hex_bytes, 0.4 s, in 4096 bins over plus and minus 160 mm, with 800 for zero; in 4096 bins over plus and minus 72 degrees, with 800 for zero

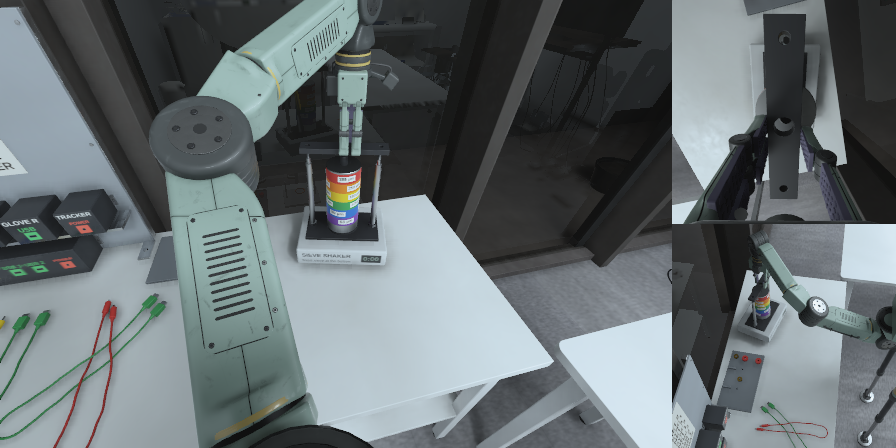R 30 288 584, 0 100 0, 3 0 100, 33. Base. Head -12 42. Camera 1354, 0 67 74, 100 0 0

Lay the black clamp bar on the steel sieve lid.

8058048D5800800800CB9800800800800800
